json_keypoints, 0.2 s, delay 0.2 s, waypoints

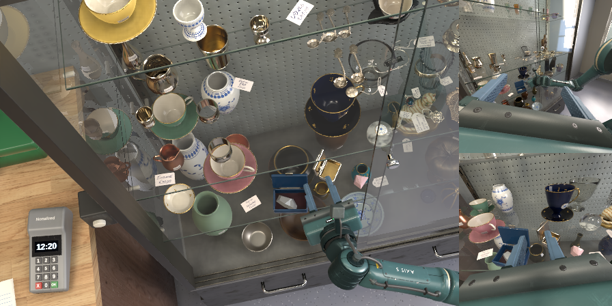R 524 -382 74, 71 -63 -33, -63 -77 13, 37. L 398 44 309, 10 -99 -7, -96 -8 -28, 110. Camera 277 2 1389, 32 -24 -92, -81 -57 -13
{"right": {"points": [439.4, -306.7, 113.1, 542.0, -360.2, 70.4, 506.3, -404.1, 77.6]}, "left": {"points": [385.6, 163.5, 317.2, 335.4, 39.5, 290.5, 459.7, 49.3, 327.1]}}

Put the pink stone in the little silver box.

{"right": {"points": [449.9, -306.3, 114.0, 535.7, -385.3, 74.1, 489.6, -418.2, 80.8]}, "left": {"points": [385.7, 163.4, 317.1, 335.4, 39.4, 290.5, 459.8, 49.2, 327.1]}}
